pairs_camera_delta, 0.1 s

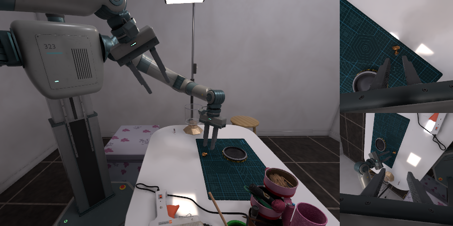R -41 -98 539, 42 66 63, -86 51 4, 60. L 206 171 840, -6 96 27, -68 -24 70, 34. Camera 1272, -3 -93 -36

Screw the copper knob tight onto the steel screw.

R: position x=+0 y=+0 z=+0 | L: position x=+9 y=-53 z=-10 rotation rx=+0.1 ry=+0.0 rz=+0.1
